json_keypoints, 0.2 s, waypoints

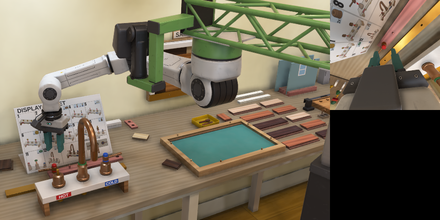R 854 215 905, 0 0 -100, -87 -49 0, 35. Base. Camera -320 948 1670, 60 -68 -41, -74 -67 3
{"arm": {"points": [854.3, 214.4, 1025.2, 878.3, 228.0, 905.2, 830.1, 201.3, 905.2]}, "base": [0.0, 0.0, 0.000]}

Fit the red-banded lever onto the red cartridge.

{"arm": {"points": [856.2, 215.9, 1000.8, 882.0, 225.6, 880.8, 830.3, 206.7, 880.8]}}
